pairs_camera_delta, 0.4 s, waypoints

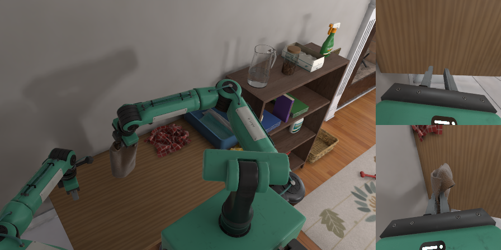R -260 69 1213, -30 46 84, 55 80 -24, 8. L -454 276 1229, -4 75 66, 47 60 -65, 28. Base. Camera 1158, 4 -75 -66

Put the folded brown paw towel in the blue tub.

R: position x=+52 y=-133 z=+65 rotation rx=+1.0 ry=-0.3 rz=+0.4 grip=-4 | L: position x=+0 y=+0 z=+0 | base forward=+0 left=+0 turn_left=+0.0
